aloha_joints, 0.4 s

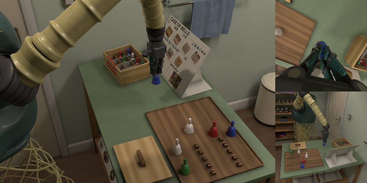R joints 129 16 20 103 -44 -38 53, 745 -182 195, -1 0 -100, 25 97 0, 8. Torso joints 736. Base. Camera -190 -1130 1125, 51 59 -62, 74 -67 -4
[2.247, 0.281, 0.341, 1.795, -0.770, -0.660, 0.918, 0.07, 0.736, 0.000, 0.000, 0.000]

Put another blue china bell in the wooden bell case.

[2.193, 0.153, 0.434, 1.700, -0.716, -0.695, 0.991, 0.05, 0.737, 0.000, 0.000, 0.000]
